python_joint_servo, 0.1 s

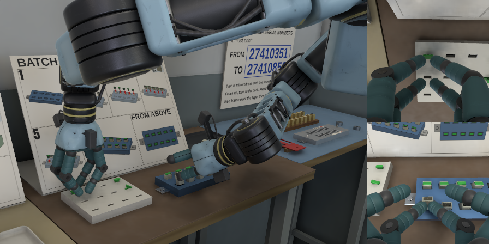R joints 39 6 -101 96 -16 -108 -160, 392 10 58, 81 -24 -54, -29 -96 0, 37, tips 19 -26 111, 19 27 111, -19 8 129, -19 -8 129. L joints 67 35 -89 78 -107 74 -62, 520 189 42, 0 0 -100, -28 -96 0, 5, tips 18 11 131, 19 -11 131, -19 -10 131, -19 10 131. Torso joints 781. Base. Camera 2 727 394, 46 -84 -27, -86 -50 8
right.servo_j([0.683, 0.101, -1.757, 1.681, -0.271, -1.879, -2.800])
right.gripper.move(0.037)
right.move_thumb(0.019, -0.026, 0.111)
right.move_index(0.019, 0.027, 0.111)
right.move_middle(-0.019, 0.008, 0.129)
right.move_ring(-0.019, -0.008, 0.129)
left.servo_j([1.164, 0.616, -1.550, 1.354, -1.859, 1.292, -1.077])
left.gripper.move(0.005)
left.move_thumb(0.018, 0.011, 0.131)
left.move_index(0.019, -0.011, 0.131)
left.move_middle(-0.019, -0.010, 0.131)
left.move_ring(-0.019, 0.010, 0.131)
torso.move(0.781)
base.move(0.000, 0.000, 0.000)

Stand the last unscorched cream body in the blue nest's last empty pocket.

right.servo_j([0.670, 0.064, -1.829, 1.605, -0.364, -1.906, -2.750])
right.gripper.move(0.036)
right.move_index(0.019, 0.026, 0.110)
right.move_middle(-0.019, 0.003, 0.127)
right.move_ring(-0.019, -0.003, 0.127)
left.servo_j([1.158, 0.613, -1.552, 1.347, -1.863, 1.283, -1.079])
left.move_thumb(0.018, 0.011, 0.132)
left.move_middle(-0.019, -0.011, 0.131)
